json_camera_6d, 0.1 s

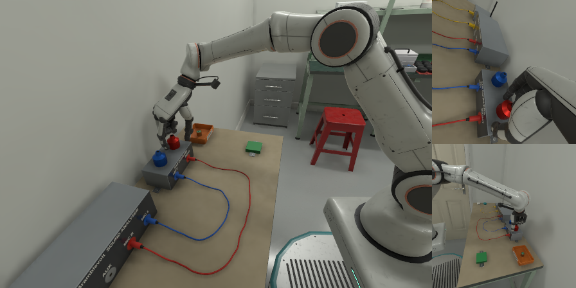R -139 -14 737, 6 80 60, -80 40 -45, 37, tips 21 29 176, 20 113 179, 9 62 105, -14 57 94, -30 56 85. Base. Camera 521, -6 -80 -59
{"arm": {"position": [-0.139, -0.014, 0.737], "rotation": [0.599, 0.452, -0.661, -0.799, 0.397, -0.452], "gripper": 0.037, "thumb": [0.021, 0.029, 0.176], "index": [0.020, 0.113, 0.179], "middle": [0.009, 0.062, 0.105], "ring": [-0.014, 0.057, 0.094], "little": [-0.030, 0.056, 0.085]}, "base": [0.000, 0.000, 0.000]}

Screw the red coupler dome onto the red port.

{"arm": {"position": [-0.155, -0.014, 0.742], "rotation": [0.668, 0.413, -0.618, -0.742, 0.436, -0.510], "gripper": 0.033, "thumb": [0.021, 0.031, 0.176], "index": [0.021, 0.107, 0.178], "middle": [0.009, 0.062, 0.105], "ring": [-0.014, 0.057, 0.094], "little": [-0.030, 0.056, 0.084]}, "base": [0.000, 0.000, 0.000]}
